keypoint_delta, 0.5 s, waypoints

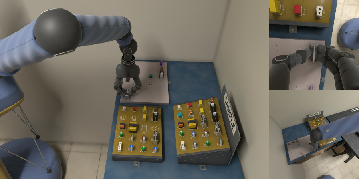R -34 891 969, -4 100 0, -100 -4 5, 13, tips 0 -19 176, 15 17 178, -15 17 178. Base. Camera 928, 0 67 74, 100 0 0

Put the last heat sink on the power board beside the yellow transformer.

R502459494486499500512500499t500503499i500499499m500499499 B500500500
